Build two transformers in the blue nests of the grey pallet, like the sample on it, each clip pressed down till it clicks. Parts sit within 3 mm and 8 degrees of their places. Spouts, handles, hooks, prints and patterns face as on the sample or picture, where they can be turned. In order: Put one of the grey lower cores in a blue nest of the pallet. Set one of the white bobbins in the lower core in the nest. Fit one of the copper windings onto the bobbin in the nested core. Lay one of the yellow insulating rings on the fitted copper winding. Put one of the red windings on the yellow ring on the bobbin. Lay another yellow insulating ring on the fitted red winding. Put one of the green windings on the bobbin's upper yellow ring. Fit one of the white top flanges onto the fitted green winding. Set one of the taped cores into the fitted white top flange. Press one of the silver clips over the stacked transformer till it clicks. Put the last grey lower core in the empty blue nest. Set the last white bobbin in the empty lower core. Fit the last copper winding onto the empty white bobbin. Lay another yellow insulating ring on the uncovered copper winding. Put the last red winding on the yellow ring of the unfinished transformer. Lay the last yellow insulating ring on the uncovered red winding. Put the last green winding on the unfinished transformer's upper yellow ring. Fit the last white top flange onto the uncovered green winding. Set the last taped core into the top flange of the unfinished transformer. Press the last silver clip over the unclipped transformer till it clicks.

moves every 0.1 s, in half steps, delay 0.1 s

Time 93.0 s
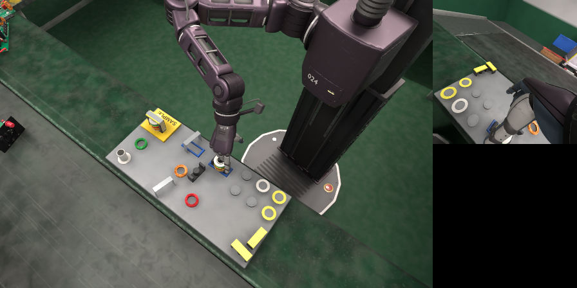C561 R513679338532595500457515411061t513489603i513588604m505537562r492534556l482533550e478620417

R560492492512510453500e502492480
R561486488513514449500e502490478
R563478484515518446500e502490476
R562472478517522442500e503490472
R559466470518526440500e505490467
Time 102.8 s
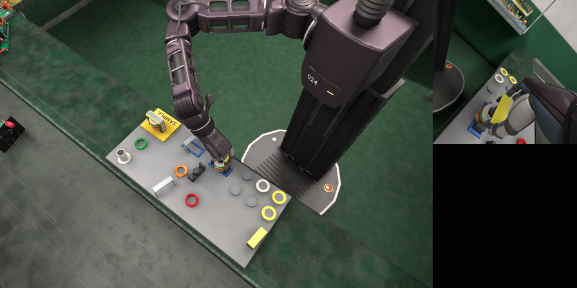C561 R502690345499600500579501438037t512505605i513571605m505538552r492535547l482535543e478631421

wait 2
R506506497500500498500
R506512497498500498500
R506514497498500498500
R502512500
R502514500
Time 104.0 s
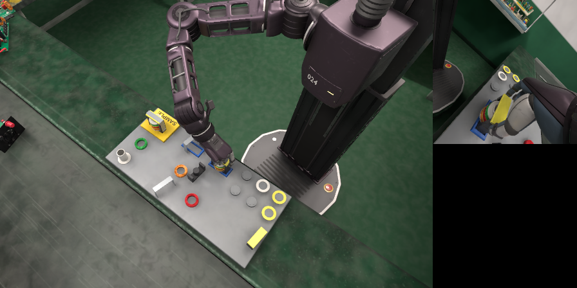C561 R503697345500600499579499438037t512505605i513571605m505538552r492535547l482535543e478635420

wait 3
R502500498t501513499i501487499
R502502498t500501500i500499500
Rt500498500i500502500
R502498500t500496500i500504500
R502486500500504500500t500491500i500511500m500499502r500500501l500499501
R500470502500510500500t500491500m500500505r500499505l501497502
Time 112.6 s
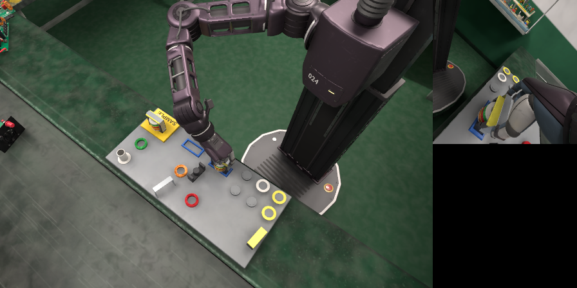C561 R503695344500600501580500440039t508503604i513573606m505537553r491536547l482535543e478634419

R500528500e501508494
R502516500
R502516500
R500516500
R500514500
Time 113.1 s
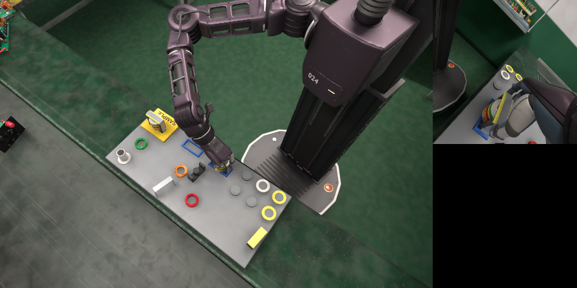C561 R503700345500600501580500440039t510503604i513572606m505537553r491536547l482535543e478636418

R500504500
R500492500
R500486500
R502484500
R502486500
hold
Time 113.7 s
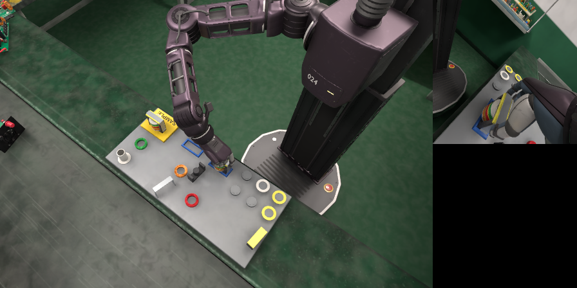C561 R502698345501600502580500440039t510503604i513573606m505537553r491536547l482535543e478635419

hold
hold
R504496500494506503500
R506498499490510505500
R506500501490508503500
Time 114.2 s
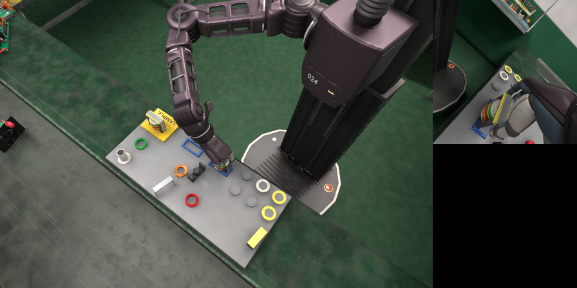C561 R502697344500600500579500439039t510503604i513573606m505537553r491536547l482535543e478635419

R504502500
R502504500
R502506500
hold
hold
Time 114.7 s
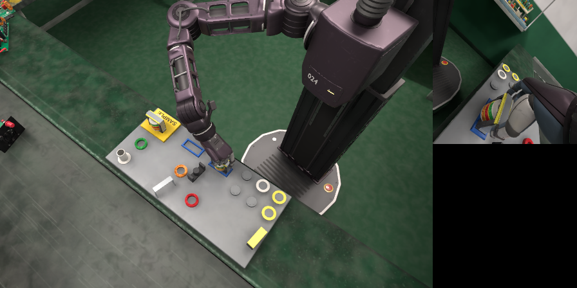C561 R503698344498600496577499436039t509503604i513573606m505537553r491536547l482535543e478635422

R502498500498500502500
R502494500496500502500
R502494502492500505500
R504494504488500505500
R504494504488500505500
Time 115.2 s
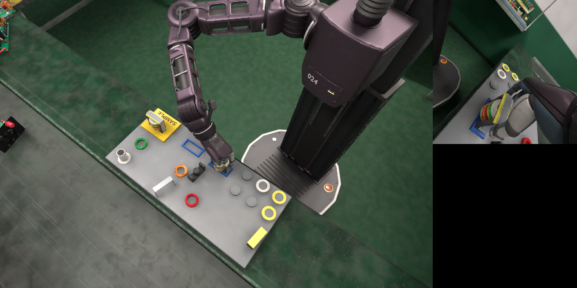C561 R502698344496600493577499436039t510503604i513573606m505537553r491536547l482535543e478635423

R504496504490500505500
hold
hold
hold
hold
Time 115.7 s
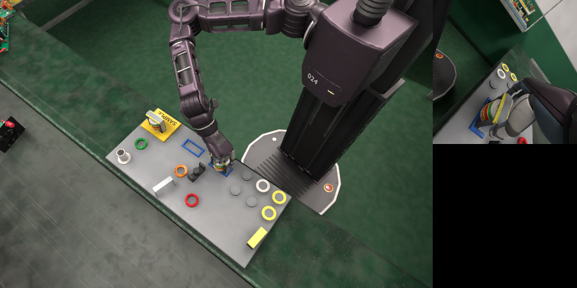C561 R503698345493599487577497437039t510503605i513573606m505537553r491536547l482535543e479636426

R504496498506500497500
R504494498510498495500
R502494498508498495500
hold
R502500500
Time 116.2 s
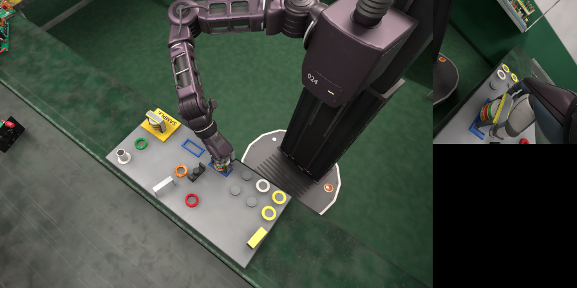C561 R503697345496600491578498437039t510503605i513573606m505537553r491536547l482535543e478635424

R504504500
R504504500e500498496
R504504500e500498496
R502504498e500500496
Re500502498
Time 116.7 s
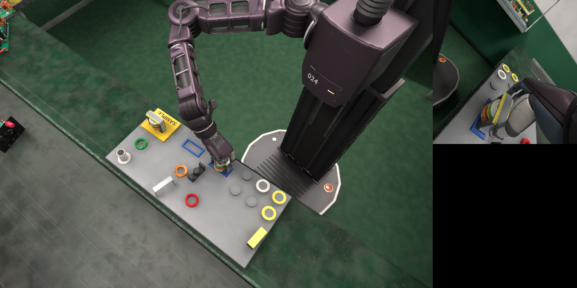C561 R503698345496600491578497437039t511503604i513572606m505537553r491536547l482535543e478635424

R502504498
hold
hold
R502500500
R502496500502498500500
R502494498502496500500
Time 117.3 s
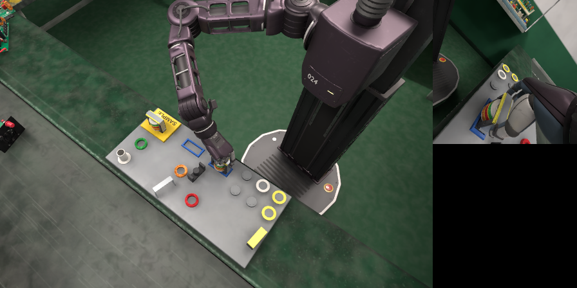C561 R503698345496600491578498437039t511503605i513572606m505537553r491536547l482535543e478635424

R502492498500494500500
hold
hold
hold
hold
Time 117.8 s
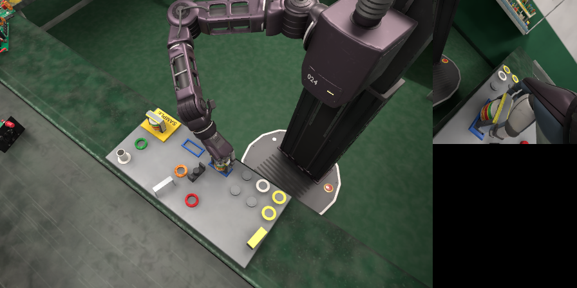C561 R503697345497600492580498440039t511503605i513572606m505537553r491536547l482535543e478635423

hold
R502496502500500502500t503541491
R502496502502500504500
R502498502
R504500500500500502500
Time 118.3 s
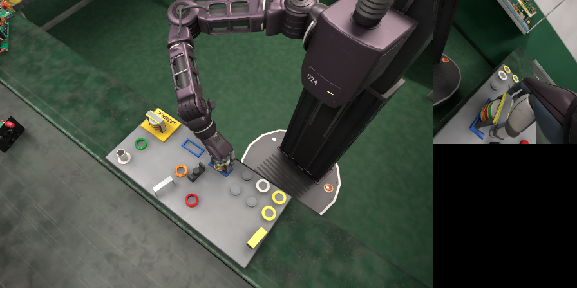C561 R503697345496600492580499439039t510503604i513572606m505537553r491536547l482535543e478635423

R504502500
R504504500
R502504500
R502502500
R502500500
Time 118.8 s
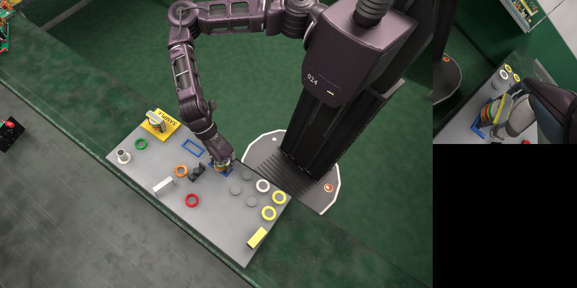C561 R503699345495600492580499440039t509503604i513573606m505537553r491536547l482535543e478635423

hold
hold
Rt503532496i502470495
R502500500t501511500i501490500
Rt500499500i500501500
R502496500t500497500i500503500
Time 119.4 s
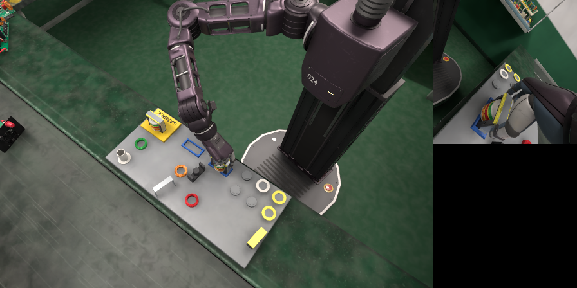C561 R503699345495600492580499439041t509502604i514573606m505537553r491536547l482535543e478636423

R502484500t500496500i500505500
R500470500t502494500i500507500m500499504r500499503l501498502
R490460497t502496500i499506500m500500505l501498503
R479456492t502499500m500500505r500498506l500499504
R475468488t502501500m500500505r500500504l500499503
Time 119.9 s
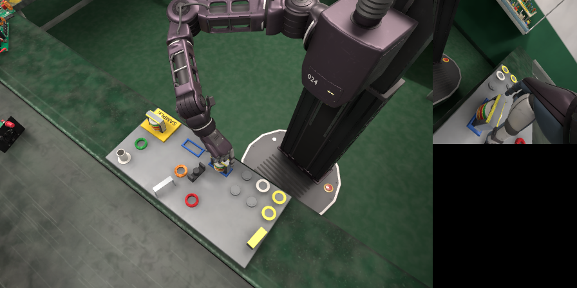C561 R501693344495600492580499439052t511495604i513582606m505537557r491535549l482533545e478634423

R479484490m500500504r500500503e499490492
R487494495m500500503r500500502l500500501
R496496498l500500501
Rr500500502l501500501
Rl501500501
Rr500500501l500500501
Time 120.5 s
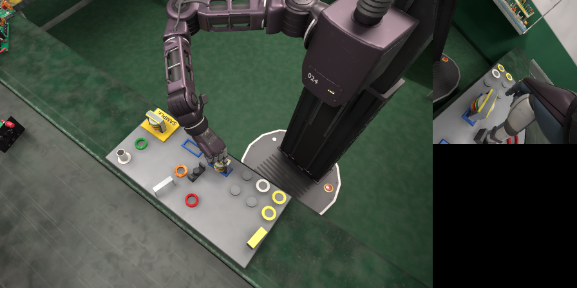C561 R497689343495600492580499439050t512497604i512582606m505537562r491534555l482533549e478631422

Rt500499500i501501499m500500504l500500501
Rt500497500i503503499m499504519
Rt500495500i506506499m499519536
Rt500494499i506506499m499546537
Rm501547522
Rm501531506
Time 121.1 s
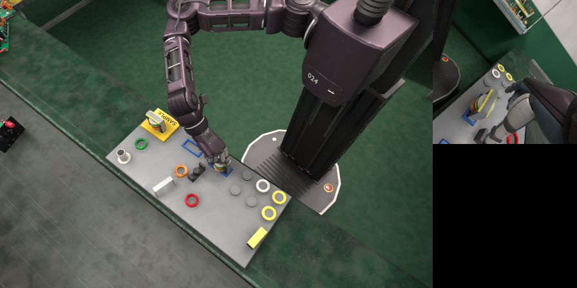C561 R497689343495600492580499439068t512491604i518588605m504555599r491534555l482533550e478631422

Rm501514500
hold
R502498498t500505501i500495501m500493500
R496488496502502500500t500511501i500488501m500489500
R485482493t500515501i500488501m500489500
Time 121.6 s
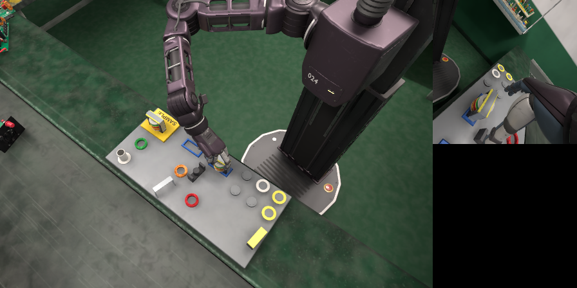C561 R497689343495600492580499439081t513491604i519587605m505587606r491534555l482533550e478631422

R465500487506506497500t500512500m500489500
R448526481508508495500t500512500i501492499m500488500
R444542479507510493500t500512500i501491500m500488500
R454548482507508493500t500506500i500490500m500495500
R473542489t500504500i500496500m500495500
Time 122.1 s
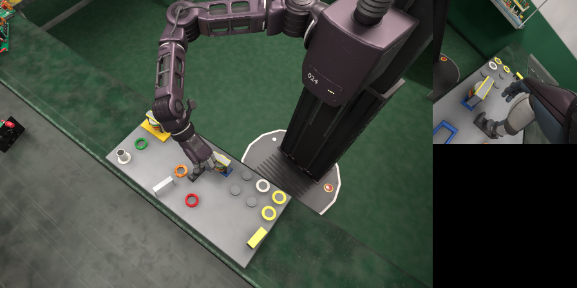C561 R487692340498600497576500435046t513511605i520570606m505567606r491534555l482533550e478634417

R491532495502502500500t500499500i500498500m500499500
R500516500t500504499i500498499m500496499
Rt500502500i500497500m500499500
Rt500506499i500496499m500496499
Rt500499500i500499500m501500500
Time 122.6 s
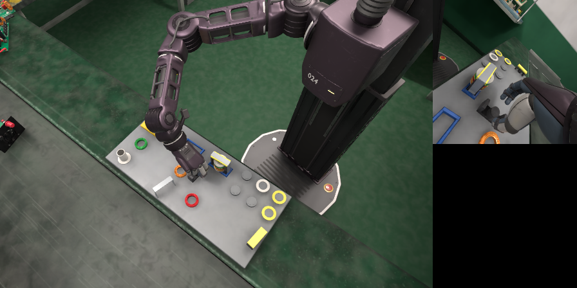C561 R483699339500600500575500434035t513516604i520564605m505562605r491534555l482533550e478638414

R502502498t500499500m500501500
R502512498e500502498
R504526500500502500500e500506496
R502530500
R502526500
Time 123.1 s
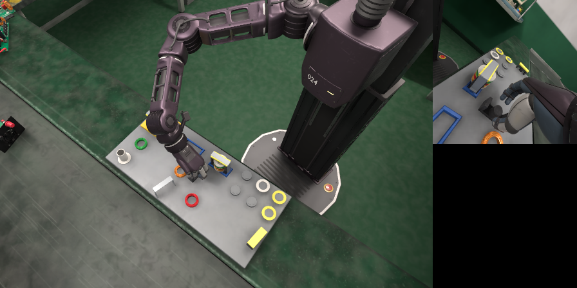C561 R483703338500600500574500433034t513516604i520563605m505563605r491534555l482533550e478639413

R502518500
R504510500
R502504500
hold
hold
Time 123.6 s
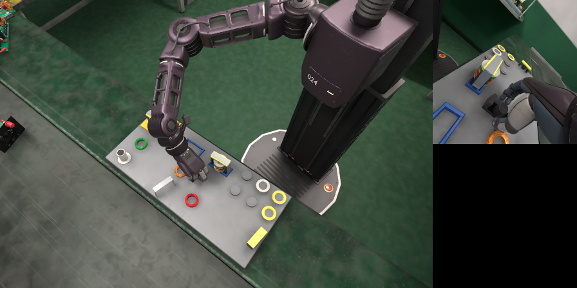C561 R483707338500600500574500433034t513516604i520563605m505563605r491534555l482533550e479641412

hold
Rt500511500i500488500m500488500
R502500500
Rt500511500i500489500m500489500
Rt500499500i500497500m500497500
R504500500t501507497i499496498m500497498
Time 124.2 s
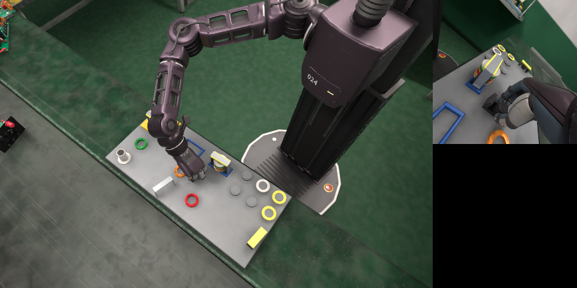C561 R483707338500600499574500433016t512524605i521553606m505552606r491534555l482533550e479641412

R504498500t502518494i498492497m500494496r500500498l501501498
R502486502500506500500t503525491i498489496m500491495
R500472504500514500500i498488496r500500498
R501466510500532502500t503523491i498486495m499489495r500500498l500500498
R500468520502548502500r500500498
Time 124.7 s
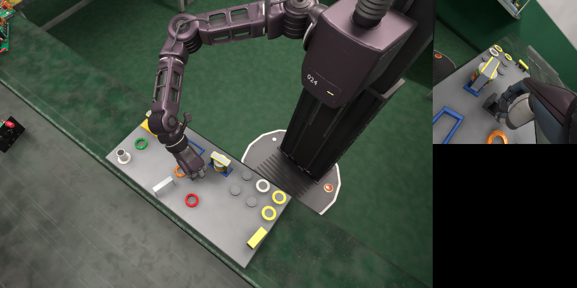C561 R483703339500600500569500428013t512526604i520552605m505551605r491534553l482533548e478640414

R499474528500556500500r500500498l500500498
R497482532500558498500i497485495r500500498l500500498e502464558
R497486532500558498500
R497488534500558500500i496485494m501491496r500500498l500501498
R497492536500560500500
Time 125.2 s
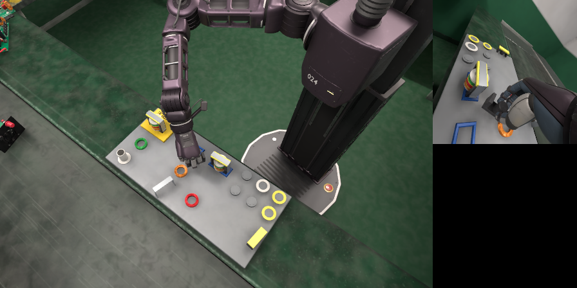C561 R482698346500600500526500403012t512526604i522552606m504550604r492534550l482533545e478631428

R497492536500560500500m500491496r500501498
R495494537502560500500
R495496535500560500500
R495502535500560500500
R495506535500558500500r500501499l500501499
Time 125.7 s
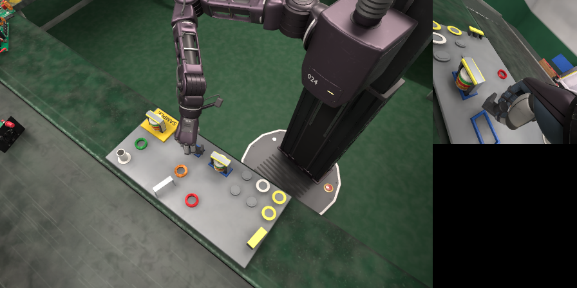C561 R481697356500600500474500404013t512526604i520552606m505550605r492535548l482534543e481630440

R497514530500556500500
R498522522500550500500
R499524512500532500500
R500524504
hold
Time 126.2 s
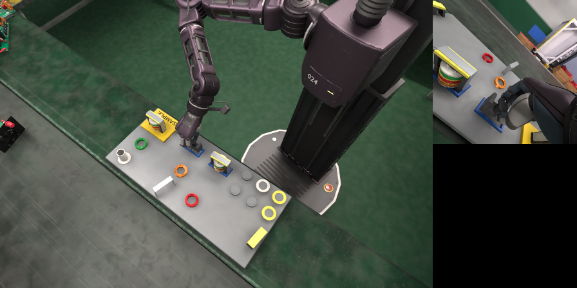C561 R480702362500600500439500421013t512526604i520552606m505550605r492536547l482535542e483636444

R502506500
hold
hold
R500502502496502504500
R500506502491504509500
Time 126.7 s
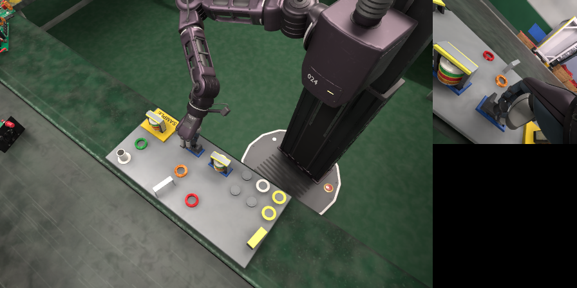C561 R480704362500600500439500421013t512526604i520552606m505550605r492536547l482535542e483637444

R500510502
R502510502
R502508500
R502506498
hold
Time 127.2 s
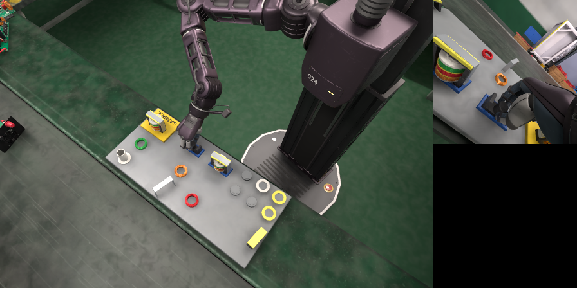C561 R479706363496600496437495422013t512526604i520552606m505550605r492536547l482535542e484639445

hold
R502498500
hold
Rt502517494i498488496m500494498
R502500500t501506498i499496499m500498499
Rt500499500i500501500m500501500
Rt500497500i500503500m500503500
R502498500t500495500i500505500m500505500
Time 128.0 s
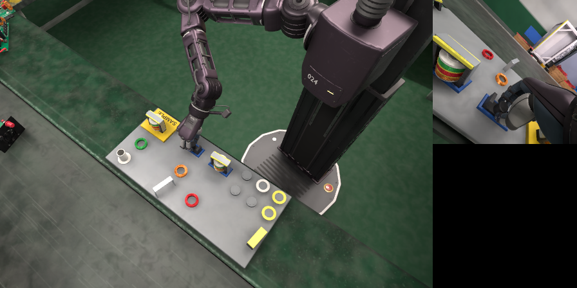C561 R479707363496600496437495422016t512525604i520554606m504551605r492536547l482535542e484639445

R502484500t500488500i500512499m500514500r500500501l500499503
R498468498t500491500i500509499r500498505l500499502
R482454496500502500500m501507500r500499504l501498505e498472502
R457450490500504500500t500499500i500501500l500499502
R428456485502508498500r500500502l501498503
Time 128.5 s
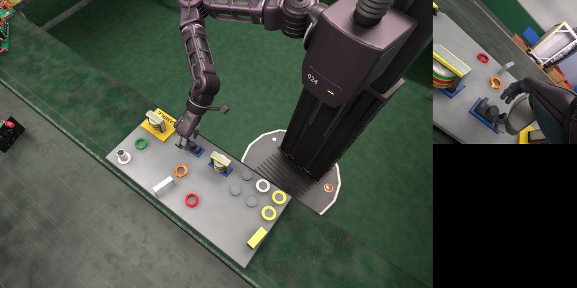C561 R477700362496600496437495423038t512514604i520565605m505564605r492535551l482533546e484636446

R408468481504508498500i500499500l501499502
R398478480504508498500r500500502
R394484480502508498500r500500502l500500501
R391486478502510498500l500500501
R391488478502510500500e485488447
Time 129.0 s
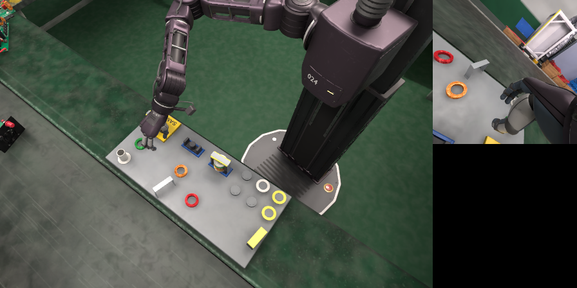C561 R451693358499600499431498427037t512514604i520564605m505564605r492535554l482532549e481631440

R396492480502510500500r500499501
R404496481502508500500l500501501
R418502486502506500500
R439510490
R465516493
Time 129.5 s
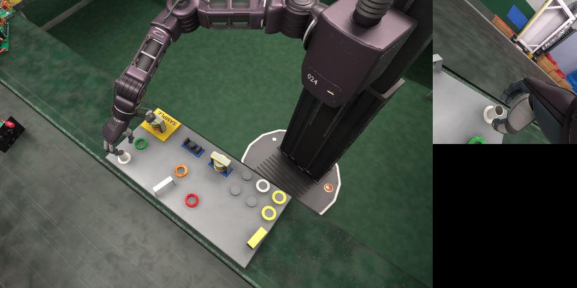C561 R427692353501600500426501432037t512514604i520564605m505564605r492534555l482533550e478630425

R488518497
R498512500
hold
R504500500
hold
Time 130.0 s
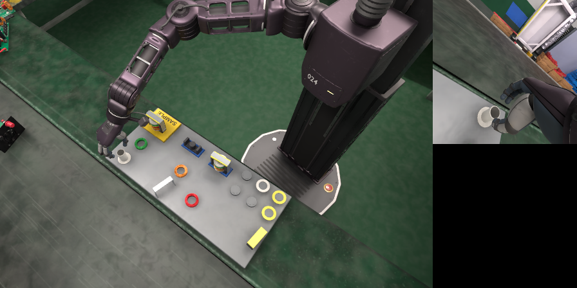C561 R423696353500600500426500432037t512514604i520564605m505564605r492534555l482533550e478633421

R504500500
R504512500
R504524502
R504528502500502500500
R504526500
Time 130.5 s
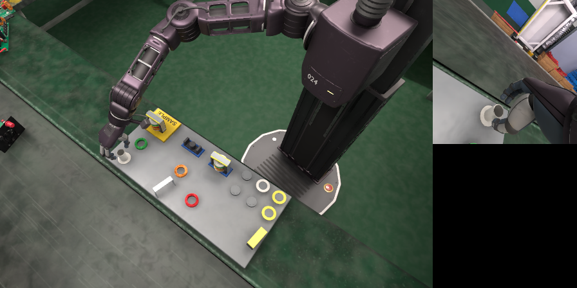C561 R423699353500600500426501432037t512514604i520564605m505564605r492534555l482533550e478634421

R504518500
R502508500
R502502500
hold
hold
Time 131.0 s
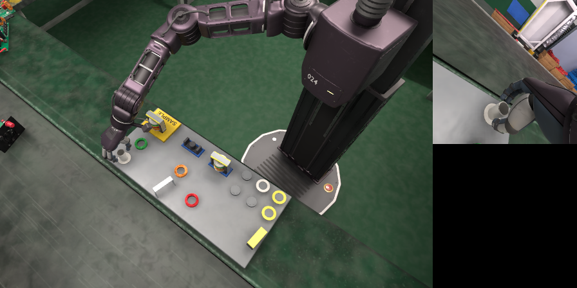C561 R424703353500600500426501433037t512514604i520564605m505564605r492534555l482533550e478636420

hold
R502500500t500511500i500489500m500489500
hold
Rt500511500i500490500m500490500
Rt501503499i499499499m500499499
Rt501509498i499498499m500497498r500500498l500500498
R504498500t502516495i499494498m499494497
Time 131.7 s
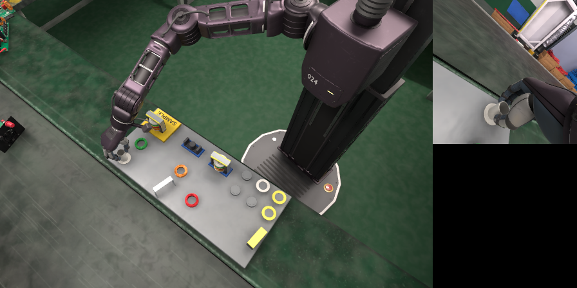C561 R424703353500600500426501433021t512522605i520555605m506555606r492534555l482533550e478637420

R508486501i499493498m499493497r500500497l501500498
R516474502t501516495i499491498m500491497l501500498
R537468507500498502500r500500498e499472532
R561470510500494500500m500491497r500500498l500500498
R582474514500492500500r500500498l500500498
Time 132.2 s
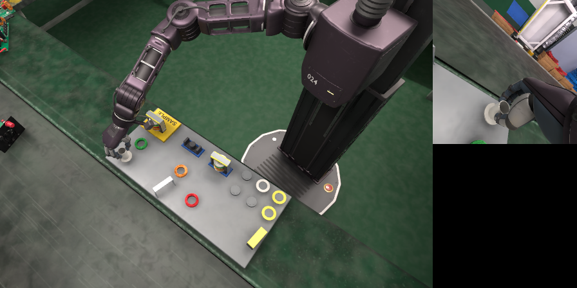C561 R427699353500600501426500433019t513524604i520555605m506555605r492534552l483533547e478634423

R596476517500490500500
R604478516500488500500r500500498l500500498
R606480516500488500500
R608480518500490498500
R606482518500490498500r500501499l500501499
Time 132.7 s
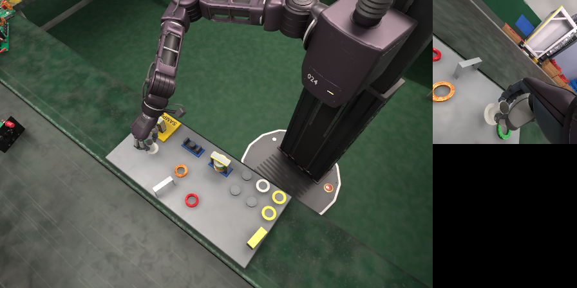C561 R450693357499600500432499426019t513524604i520555605m505555605r492533549l482533544e480630438

R602486516500488500500
R596492515500490500500e508494523
R582500512500494498500e506496518
R563504508500496498500r499501499l500501499
R537514505
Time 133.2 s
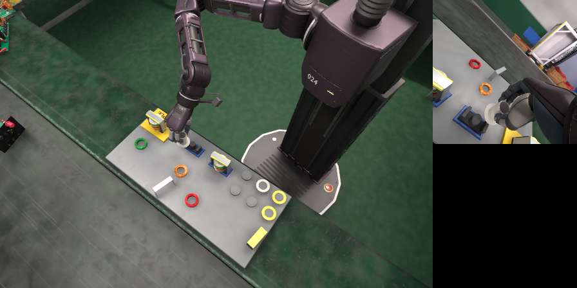C561 R475690361499600499438499421019t513524604i520555605m505555605r492534548l482534543e483630446

R516518502
hold
R502504498
hold
hold
